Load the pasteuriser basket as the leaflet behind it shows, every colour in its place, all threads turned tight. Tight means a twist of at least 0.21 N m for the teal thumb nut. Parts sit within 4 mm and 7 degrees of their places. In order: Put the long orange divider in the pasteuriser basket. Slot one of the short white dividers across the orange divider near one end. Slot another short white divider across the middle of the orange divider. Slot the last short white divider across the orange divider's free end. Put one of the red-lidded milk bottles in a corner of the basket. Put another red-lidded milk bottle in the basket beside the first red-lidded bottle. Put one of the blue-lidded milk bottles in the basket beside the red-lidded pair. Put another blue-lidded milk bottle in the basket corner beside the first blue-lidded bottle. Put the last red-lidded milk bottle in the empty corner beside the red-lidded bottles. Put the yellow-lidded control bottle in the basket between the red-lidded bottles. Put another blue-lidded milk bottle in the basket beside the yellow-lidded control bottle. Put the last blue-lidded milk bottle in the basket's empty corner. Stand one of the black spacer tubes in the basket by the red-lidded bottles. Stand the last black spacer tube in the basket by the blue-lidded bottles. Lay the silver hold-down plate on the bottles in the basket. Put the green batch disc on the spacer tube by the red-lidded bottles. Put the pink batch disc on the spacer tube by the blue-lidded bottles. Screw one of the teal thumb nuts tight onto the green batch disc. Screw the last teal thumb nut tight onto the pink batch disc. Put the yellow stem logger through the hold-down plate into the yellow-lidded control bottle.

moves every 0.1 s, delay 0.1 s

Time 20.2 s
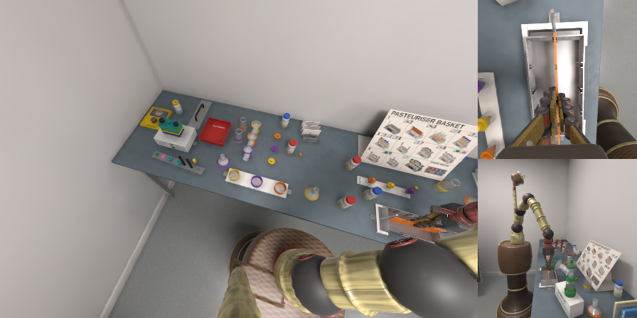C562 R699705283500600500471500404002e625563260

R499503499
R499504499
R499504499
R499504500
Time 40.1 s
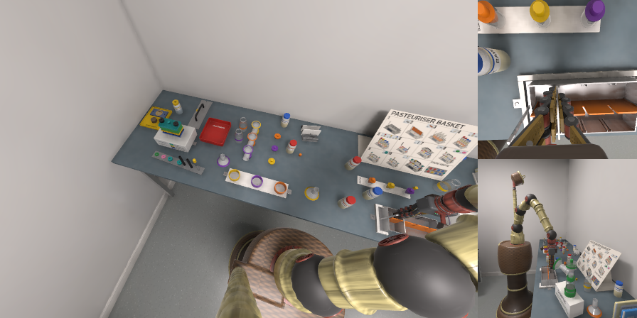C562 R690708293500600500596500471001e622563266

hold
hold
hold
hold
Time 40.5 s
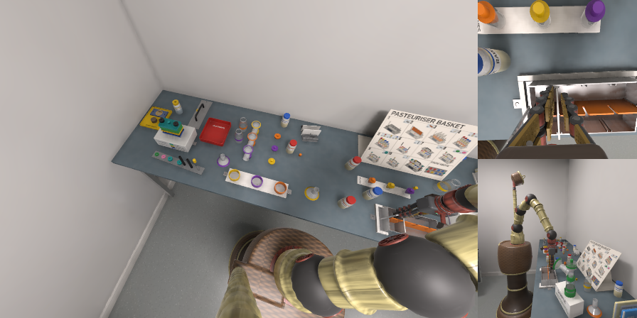C562 R690708294500600500596500471013e622563266

hold
R499487499
R498474500
R495459506500502500500
R489455513500504500500
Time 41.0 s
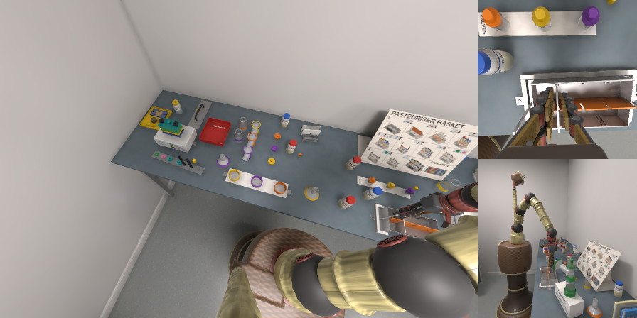C562 R690701294500600500596500471013e620560265

R483462527500508500500
R477476539500512500500
R473489547500515501500
R472496549500515501500
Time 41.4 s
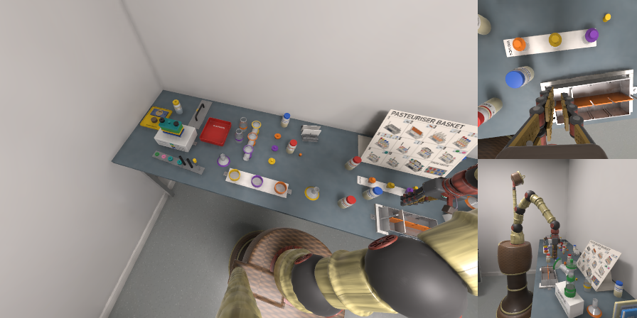C562 R683688306501600500591499458013e612553267

R471499548500515500500
R471498547501515500500
R471498547501515500500
R471498547501515501500
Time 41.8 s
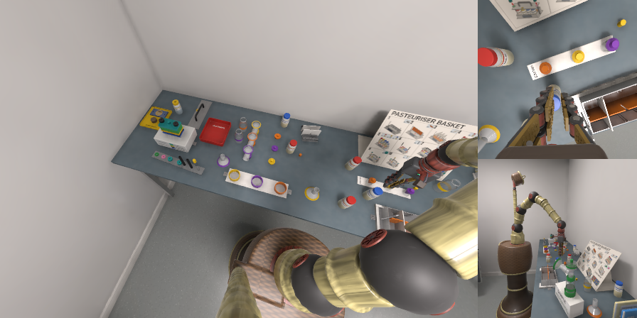C562 R672688326501600500580499440013e606553276

R471499548501515501500
R472498549501515500500
R472498548501515500500
R471498547500515500500
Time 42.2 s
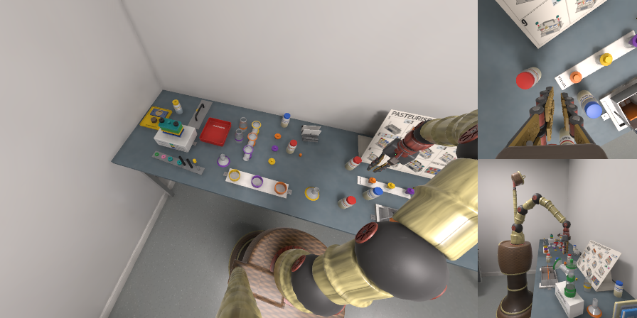C562 R661688346500600500565499424013e602555285

R471498548501515500500
R471499548501515500500
R471498548501515500500
R472498548501515500500
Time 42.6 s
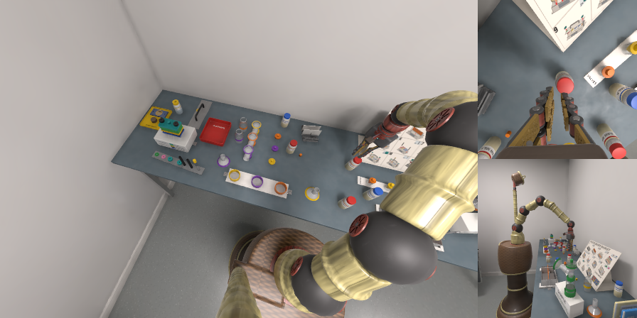C562 R649688365500600499548499412013e597558295

R472498548501515500500
R472499547501515501500
R472498547501515501500
R472498547501515500500
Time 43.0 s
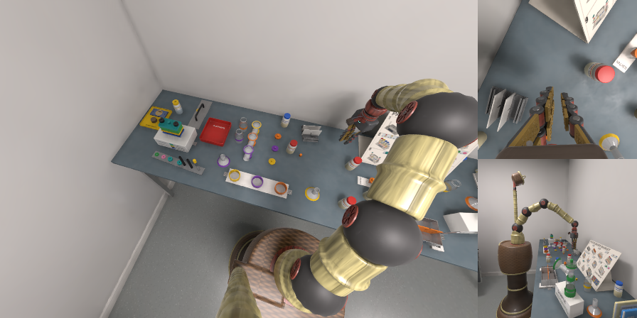C562 R638688385500600499528499404013e593564305

R472498548501515500500
R471498548501515500500
R472499547501515500500
R473502545501514500500
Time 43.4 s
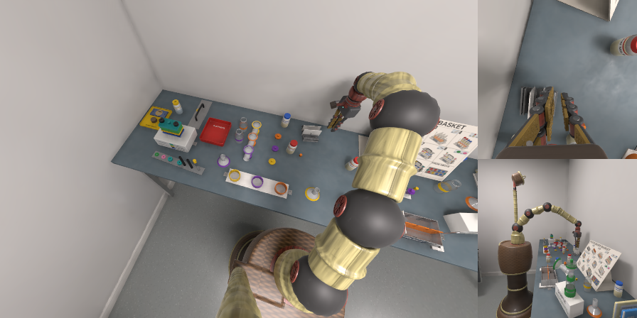C562 R627688405500600499506499400013e588572316

R478511537501511500500
R484521526501508500500
R492523513501505500500
R498518503
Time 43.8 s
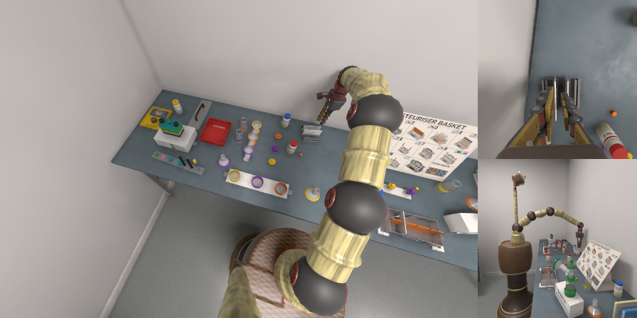C562 R618694419500600499492499400013e585583326

R501508499
hold
hold
hold
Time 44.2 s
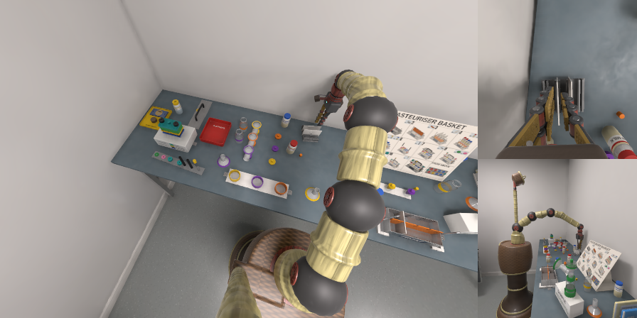C562 R618698420500600500491500400013e585586328

hold
R501499498
R502499497
hold
hold
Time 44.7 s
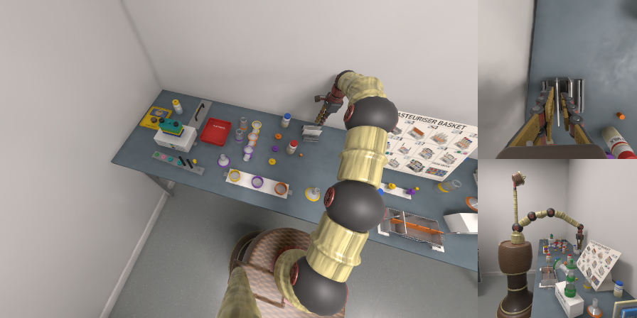C562 R619698419500600500491500400013e585586328

hold
R500505498
R501511498
R501516498
R501514499500500500487
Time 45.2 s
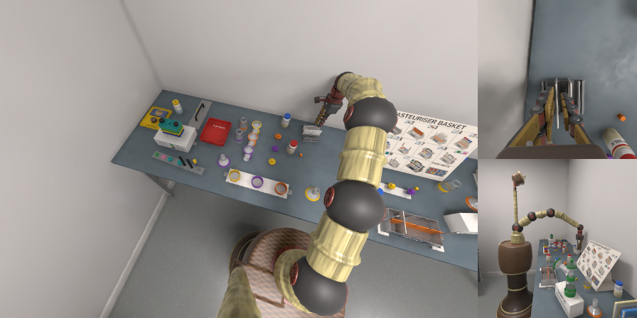C562 R619701419500600500491500400013e585588328

R500512499
R500509499
R500505498
hold
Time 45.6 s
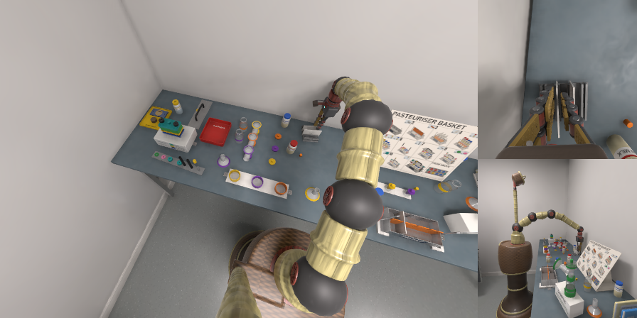C562 R619707419500600499491499400013e586591329

hold
hold
hold
hold
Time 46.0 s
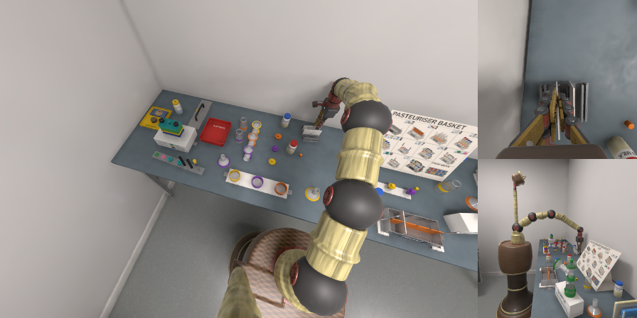C562 R619707419500600500491500400002e586591330

R500486498
R500471498
R502453495501499500500
R505446489500498500500
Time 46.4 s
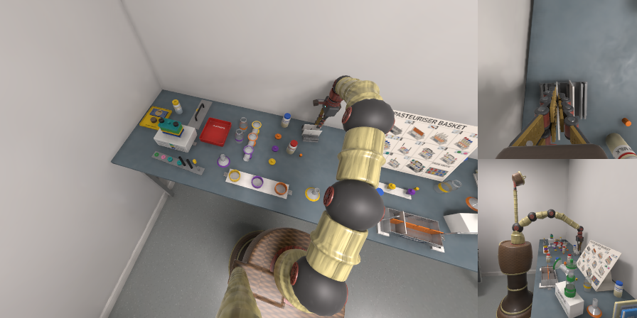C562 R619700419500600500491500400001e585585327

R513447480500495500500
R520455469500491501500
R526469459500488501500
R530480453500486500500
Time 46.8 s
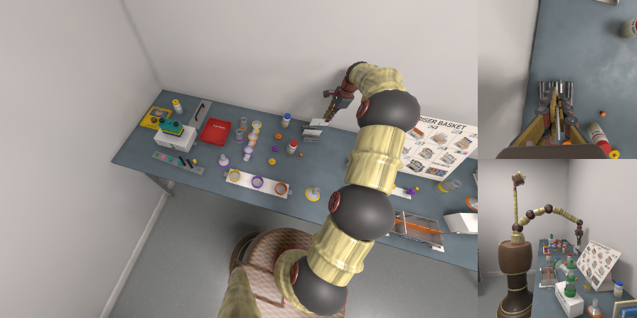C562 R624683412501600501498501400001e586574320

R531490450500486499500
R532494449501485499500
R532496449500485499500
R532496449500485499500
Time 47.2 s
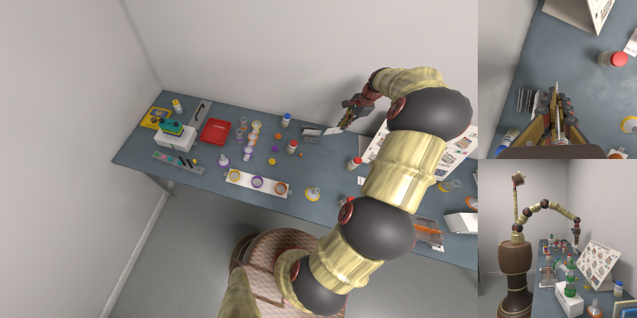C562 R636677393501600503518503402001e590562307

R531497449500486499500
R531497449501485499500
R531496449500485499500
R531496449500485499500
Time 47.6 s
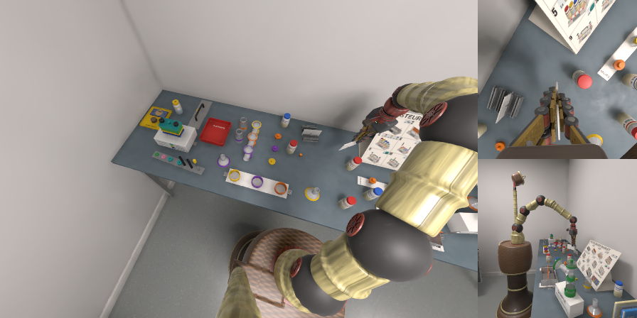C562 R649677373501600505538504408001e594555295

R531496449500486498500
R530496449500486498500
R530496449500485498500
R530496450500485499500
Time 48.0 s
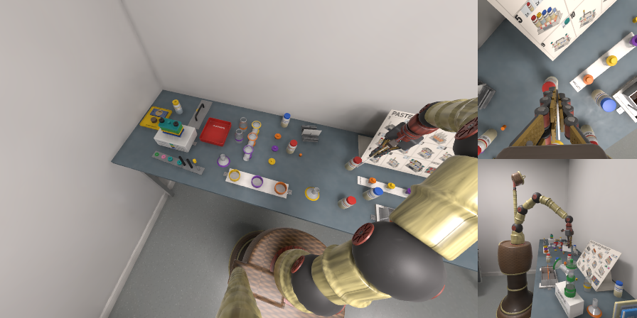C562 R662676353501600506556504418001e598551284

R531496450500485499500
R530496450500485498500
R530496450501485498500
R530496450501485498500
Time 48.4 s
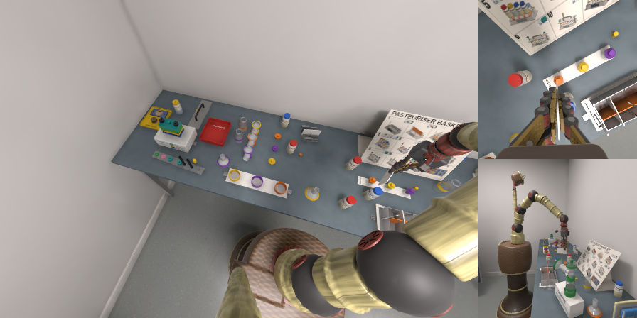C562 R675675333502600507573504432001e602549274

R530496450500486498500
R530497450500486498500
R530498450500485498500
R530499450500485497500
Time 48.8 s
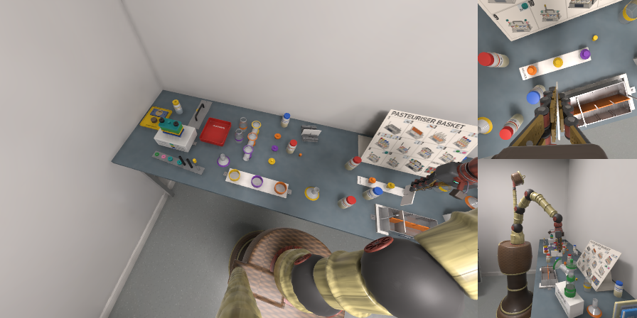C562 R688674312502600509585503448001e607549265

R530504451500486497500
R527512455500487498500
R518526468500491499500
R510535482500495498500
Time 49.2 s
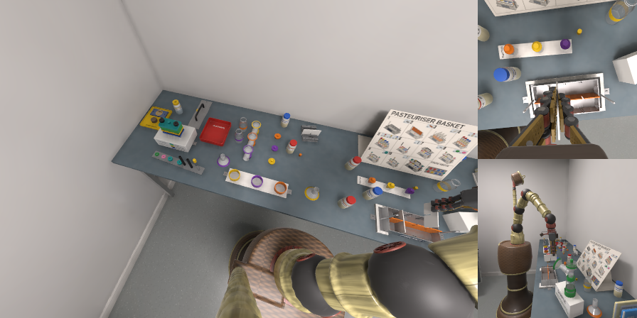C562 R700677293502599511594502467001e614551258

R502534493
R499523499499499499500
R497511500
hold
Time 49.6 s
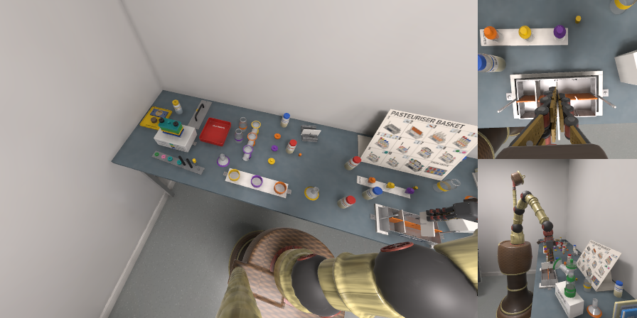C562 R703690288503599511596501471001e620557257

hold
hold
R499498500
hold
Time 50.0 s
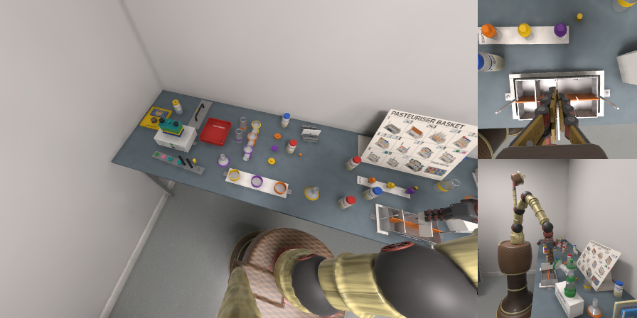C562 R703691288503599510596500471001e620558257

R498498501
R497497501
hold
hold
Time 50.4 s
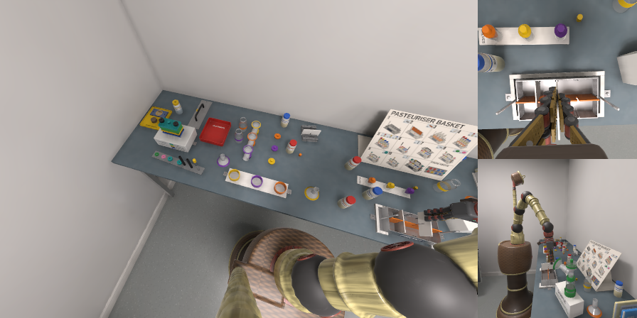C562 R703691289503599510596500471001e620558258

hold
hold
R499500499
R498502499501500499500
R498504499
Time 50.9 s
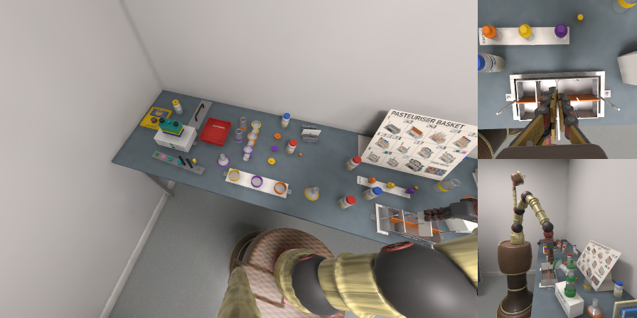C562 R703691289503599511596500471001e620558258

R498503499
R499503500
R499503500
R499504499
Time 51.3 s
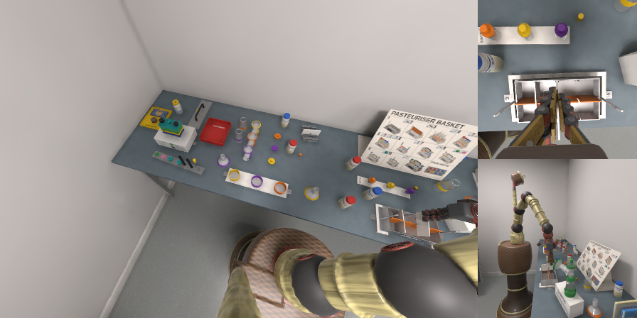C562 R703694289503599511596500471001e621559258

R498504499
R498504499
R498503500
R499503499
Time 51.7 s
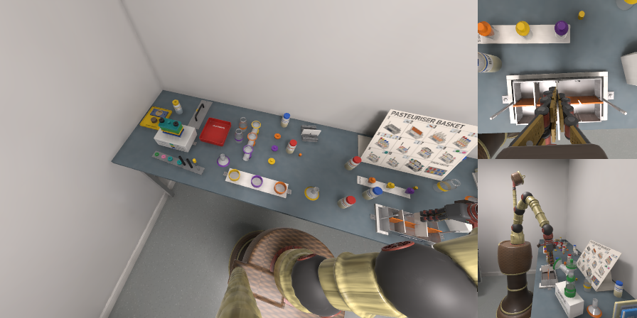C562 R702696289504599511596500471001e622559258

R499503499
R498502498
R498501498
R498500498498500500500
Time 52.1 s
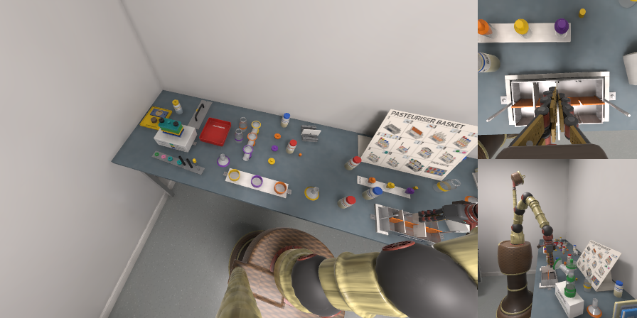C562 R702698288503599511596500471001e622560258

R499501500497500501500
R500502501496500501500
R500503502496500501500
R499503501496500501500
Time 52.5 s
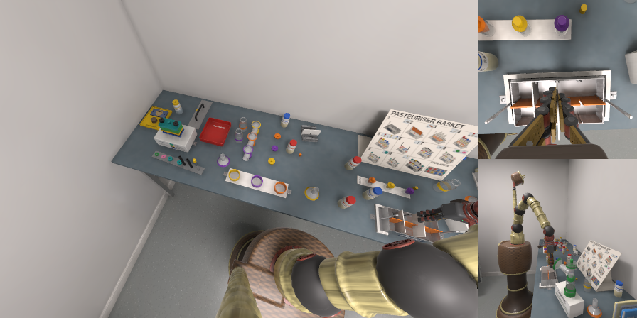C562 R702699289502600506596500471001e624562260

R499502501497500500500
R499502501498500500500
R499502501498500500500
R499503501498500501500
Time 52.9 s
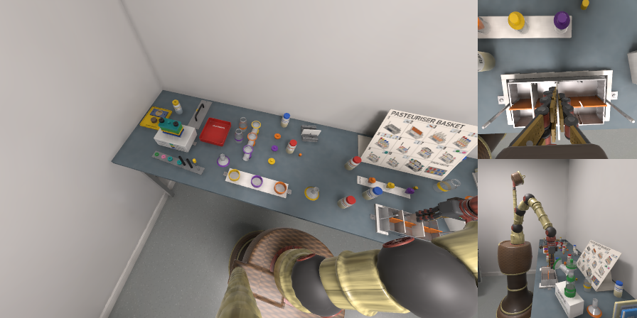C562 R703701289501600503596499471001e625563261

R499502501
R499501500499500500500
R500501499
R499502499
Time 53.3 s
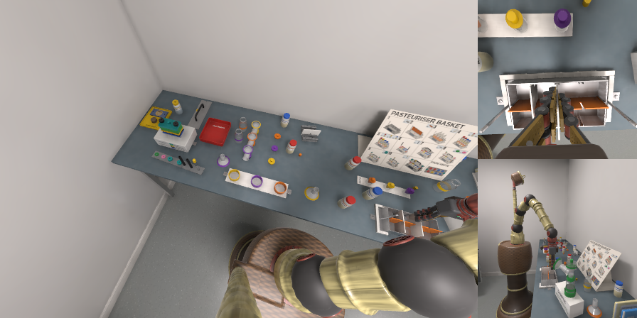C562 R703702290501600501596500471001e626565263

R499503499
R499504500
R499504500
R499504500
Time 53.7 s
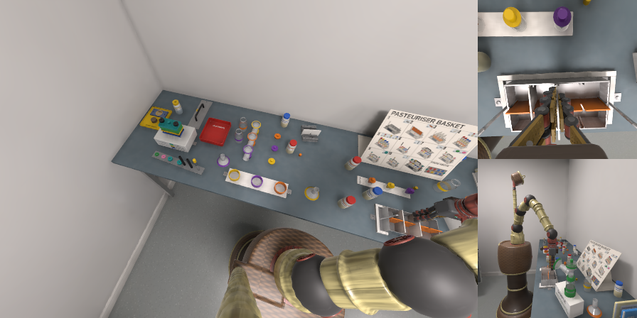C562 R703704290501600501596500471001e627566263

R499504499
R499504499
R498504499
R498504500
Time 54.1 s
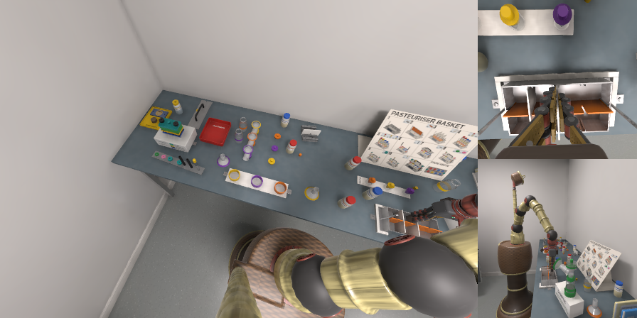C562 R703707290501600501596500471001e628567263

R499504500
hold
R499498499
hold
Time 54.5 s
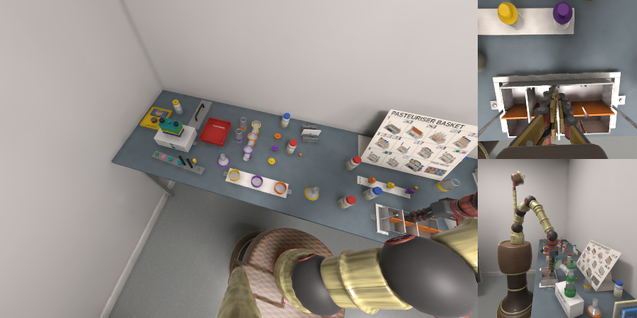C562 R703708290501600500596500471001e629568264

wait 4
R498498499500500500510
R498498499500500500507
hold
R499498500
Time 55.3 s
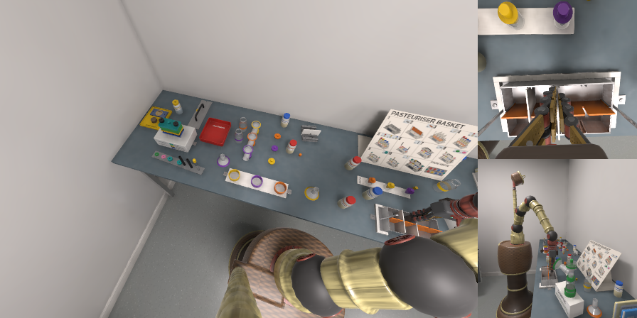C562 R703708290500600500596500471001e628568264

hold
hold
hold
hold
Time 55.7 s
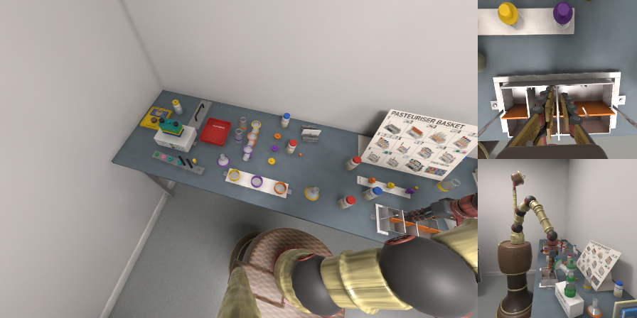C562 R703708290500600501596500471013e628568264

hold
hold
R498498498
hold
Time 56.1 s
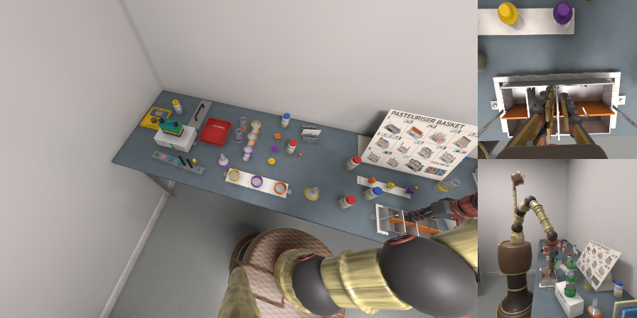C562 R703708290500600501596500471013e628568264

hold
hold
hold
R499486499
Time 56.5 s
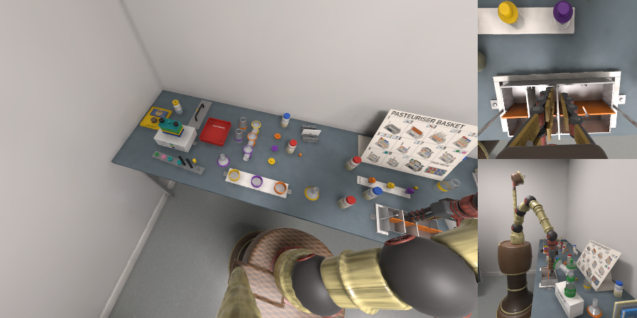C562 R703708290500600501596500471013e628568263

R498473500
R495458506500502500500
R488454514500505501500
R481461528500509500500
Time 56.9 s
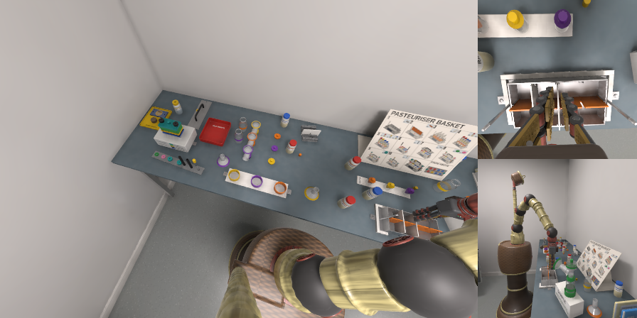C562 R702699290500600501595500470013e624563263

R472476539500512500500
R467490545500514501500
R467496547500515501500
R466499546500515501500
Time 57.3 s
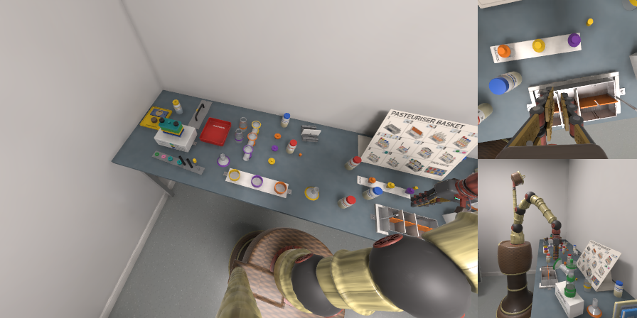C562 R693688305501600500590499456013e615556268

R466499546500515500500
R466498546501515500500
R466498546501515500500
R466498546501515501500
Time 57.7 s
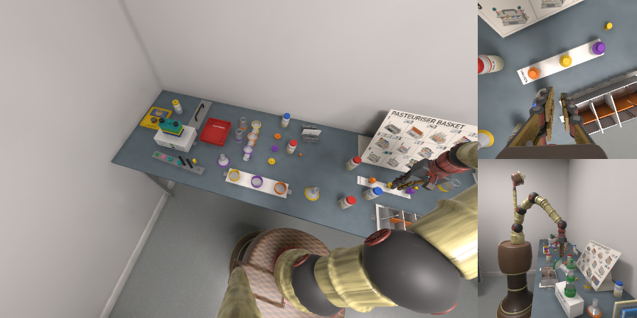C562 R679688324501600500578499438013e609555276

R466498546501515501500
R467499546501515501500
R467498546501515500500
R467498546500515500500
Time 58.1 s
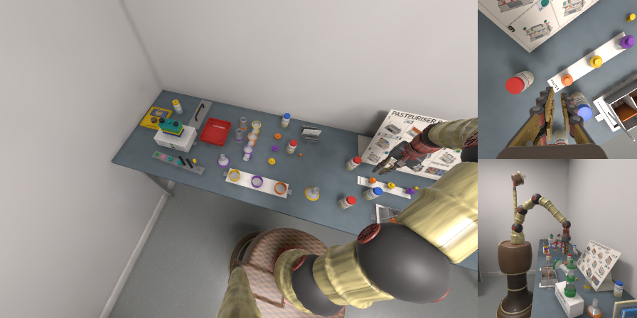C562 R666688343500600500563500422013e603556285

R466498546500515500500
R466499546501515500500
R467498546501515500500
R467497547501514500500
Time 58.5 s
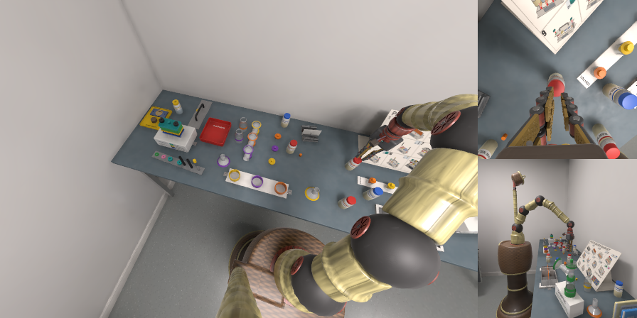C562 R653688362501600499545499411013e598559294

R467498546501514501500
R466498546501515501500
R467498546501515500500
R467498546501515500500
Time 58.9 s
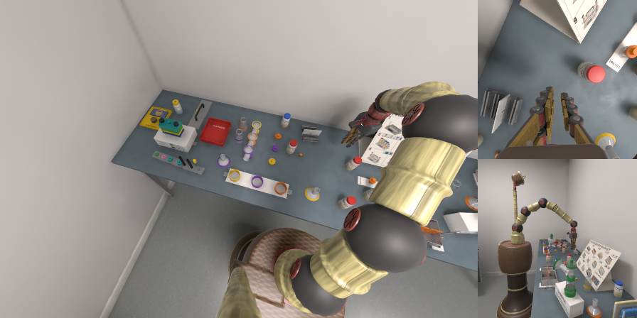C562 R640688381500600499525499403013e593563304

R467499546501515500500
R467498546501515500500
R468501544501514500500
R474510537501512500500
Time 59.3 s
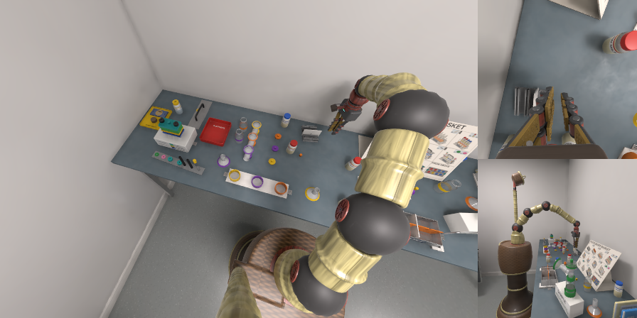C562 R626688400500600499504499400013e587570314

R481521526501509501500
R490524513501505501500
R497519504
R501509499
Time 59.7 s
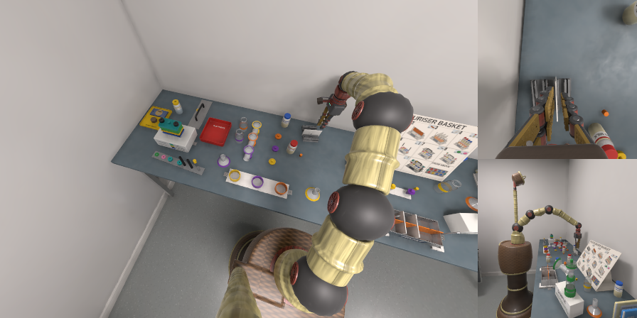C562 R618695412500600499491499400013e584579322

R501502498501500500500
R501498498
hold
hold
